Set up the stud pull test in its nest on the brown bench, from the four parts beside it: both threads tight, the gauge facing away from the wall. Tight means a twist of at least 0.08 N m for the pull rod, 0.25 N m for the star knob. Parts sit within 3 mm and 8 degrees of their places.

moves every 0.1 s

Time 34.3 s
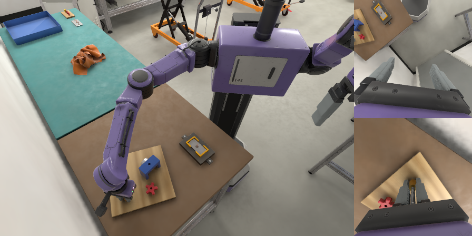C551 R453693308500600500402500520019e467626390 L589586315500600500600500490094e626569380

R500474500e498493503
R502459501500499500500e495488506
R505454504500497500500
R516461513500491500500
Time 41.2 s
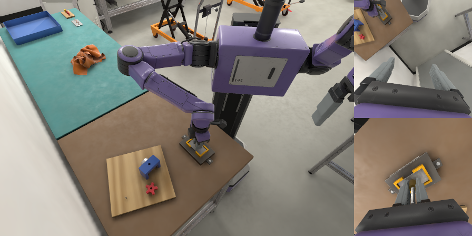C551 R523690363500600500529500404019e456613409 L589586315500600500600500490094e626569380

hold
R500500500500500500500
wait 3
R500500500500500500515
R500500500500500500508
hold
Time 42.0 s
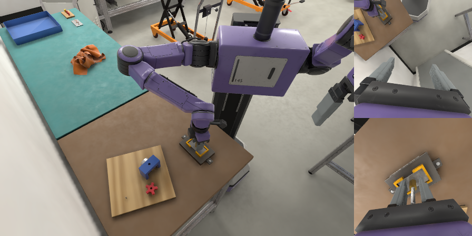C551 R523690363500600500528500404026e456613409 L589586315500600500600500490094e626569380

hold
R500500500500490500500
R500500500500468500500
R500501500500445500500
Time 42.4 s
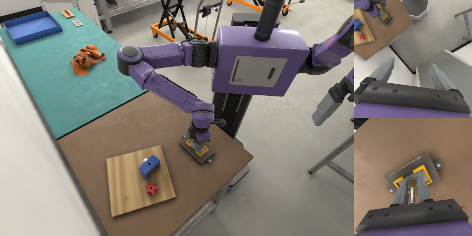C551 R523690363500600500540500408027e456613409 L589586315500600500600500490094e626569380

R500500501500432500500e499507501
R500500501500429500500
R500500500500429500500
R499500500500429500500e499507501
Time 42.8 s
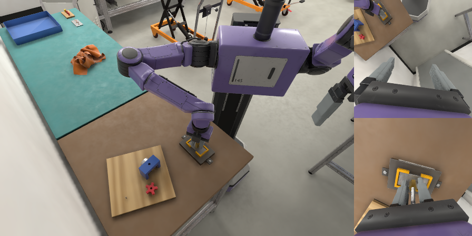C551 R523690364500600500595500469027e456615409 L589586315500600500600500490094e626569380

R500500500500428500500
R500500500500428500500
R500500500500428500500e499506501
R500500500500429500500
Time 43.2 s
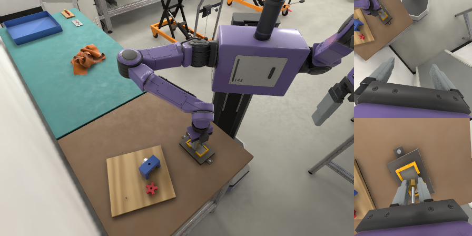C551 R523690363500600500585500553027e455617410 L589586315500600500600500490094e626569380

R500500500500429500500
R500500500500429500500
R500500500500429500500e500506500
R500500500500429500500
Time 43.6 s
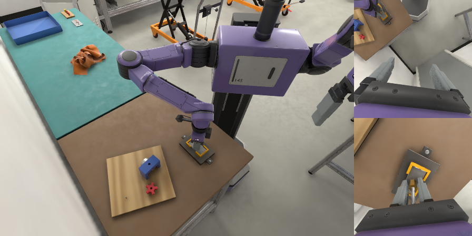C551 R523690363500600500514500599027e455619410 L589586315500600500600500490094e626569380

R500500500500428500500
R500500500499428500500
R500500500499428500500e500506501
R500500500500429500500
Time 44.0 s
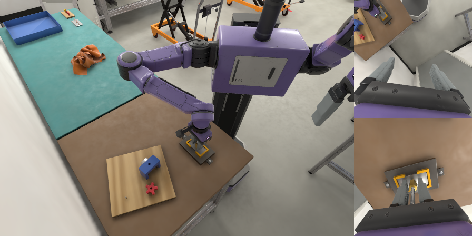C551 R523690363500600500433500574027e455621410 L589586315500600500600500490094e626569380

R500500500500429500500
R500500500500429500500
R500500500500429500500e499506500
R500500500500428500500
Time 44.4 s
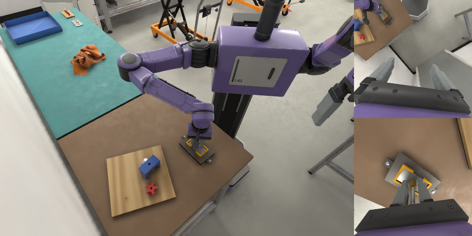C551 R523690363500600500400500497027e455622410 L589586315500600500600500490094e626570380

R500500500500428500500
R500500500500437500500
R501500500500460500500
hold
